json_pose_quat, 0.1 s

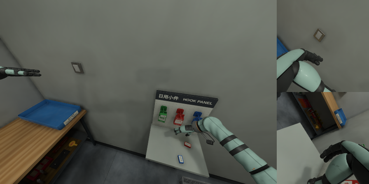R 494 -163 167, 23 1 -97, -5 100 0, 52, tips 13 7 105, 18 72 105, 3 71 105. L 279 466 624, 67 -70 -26, -63 -72 30, 81, tips 13 10 103, 18 -89 104, 3 -89 105. Base. Camera 83 24 751, 80 21 -57, 26 -97 0
{"right": {"position": [0.494, -0.163, 0.167], "rotation": [0.116, -0.022, 0.993, 0.003], "gripper": 0.052, "thumb": [0.013, 0.007, 0.105], "index": [0.018, 0.072, 0.105], "middle": [0.003, 0.071, 0.105]}, "left": {"position": [0.279, 0.466, 0.624], "rotation": [0.325, 0.769, -0.190, 0.516], "gripper": 0.081, "thumb": [0.013, 0.010, 0.103], "index": [0.018, -0.089, 0.104], "middle": [0.003, -0.089, 0.105]}, "base": [0.000, 0.000, 0.000]}

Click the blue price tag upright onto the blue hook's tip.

{"right": {"position": [0.456, -0.173, 0.130], "rotation": [0.133, -0.044, 0.990, 0.010], "gripper": 0.045, "thumb": [0.013, 0.010, 0.105], "index": [0.018, 0.068, 0.105], "middle": [0.003, 0.068, 0.105]}, "left": {"rotation": [0.324, 0.769, -0.190, 0.516]}}
